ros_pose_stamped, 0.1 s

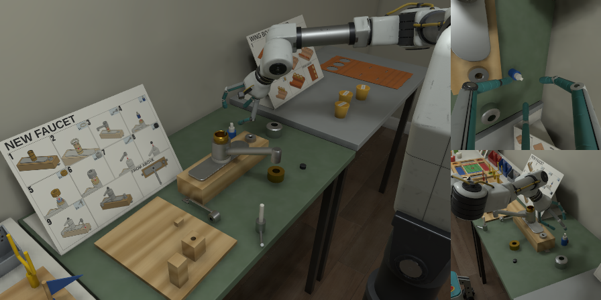R 664 -356 127, 58 -14 -81, 68 -46 57, 70, tips 0 -41 200, 36 21 200, -36 20 199. Base. Camera -18 521 718, 53 -64 -56, -77 -64 0
pose: {position: {x: 0.6636, y: -0.3560, z: 0.1273}, orientation: {x: 0.825, y: 0.472, z: 0.225, w: 0.216}}
gripper: {position: 0.0700}
thumb: {thumb_x: 0.0000, thumb_y: -0.0414, thumb_z: 0.1995}
index: {index_x: 0.0357, index_y: 0.0208, index_z: 0.1999}
middle: {middle_x: -0.0362, middle_y: 0.0204, middle_z: 0.1994}
base: {forward: 0.0000, left: 0.0000, turn_left: 0.000}

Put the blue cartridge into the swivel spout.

pose: {position: {x: 0.6755, y: -0.3581, z: 0.1198}, orientation: {x: 0.847, y: 0.484, z: 0.159, w: 0.149}}
gripper: {position: 0.0468}
thumb: {thumb_x: 0.0000, thumb_y: -0.0289, thumb_z: 0.1995}
index: {index_x: 0.0243, index_y: 0.0146, index_z: 0.1999}
middle: {middle_x: -0.0254, middle_y: 0.0143, middle_z: 0.1994}
base: {forward: -0.0001, left: 0.0001, turn_left: 0.000}
